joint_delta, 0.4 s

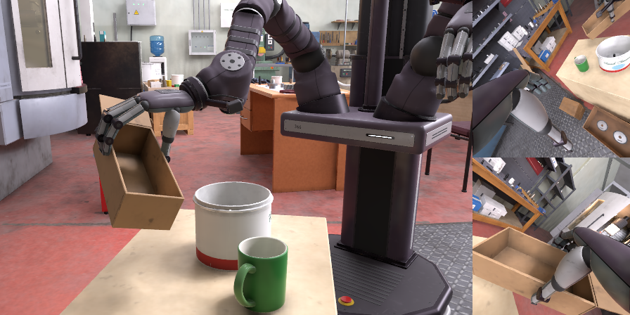R joints -17 64 -8 76 -120 43 122, 868 -77 215, 43 -26 -86, 85 -20 49, 97, tips 15 -18 140, 21 95 141, 4 94 142, -13 95 136, -28 104 121. L joints -12 -6 -19 130 -40 20 19, 500 351 334, 0 0 -100, -100 0 0, 114, tips 15 24 137, 21 -109 141, 4 -109 140, -13 -110 136, -28 -111 118. Torso joints 412. Camera 1304 520 389, -75 -62 -24, -64 77 0

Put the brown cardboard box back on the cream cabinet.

R591448544601459462685485t500523505i500479499m500490499r500494500l500500500 L500500500500499500501500
